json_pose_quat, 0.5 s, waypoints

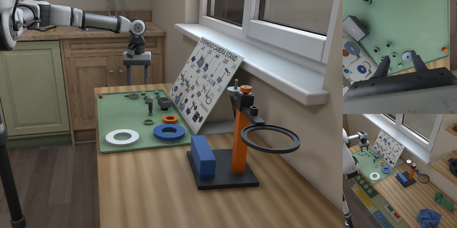R 555 502 98, 0 0 -100, -100 0 0, 56. Base. Camera 630 -788 492, 5 92 -39, 100 -5 1
{"arm": {"position": [0.555, 0.502, 0.098], "rotation": [0.001, -0.708, 0.706, 0.000], "gripper": 0.056}, "base": [0.000, 0.000, 0.000]}

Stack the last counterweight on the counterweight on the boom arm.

{"arm": {"position": [0.533, 0.550, 0.048], "rotation": [0.002, -0.758, 0.652, 0.000]}}
